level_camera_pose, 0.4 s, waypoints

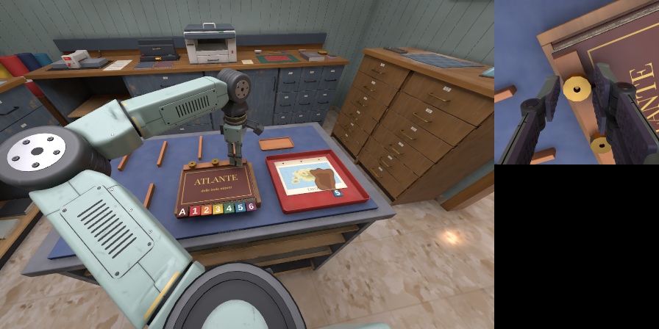R -35 399 436, 0 100 0, -22 -1 -98, 33. Base. Camera 1349, 0 71 71, 100 0 0
R491600359500600500478499402033 B500500500

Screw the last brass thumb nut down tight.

R491600359500600499568500427033
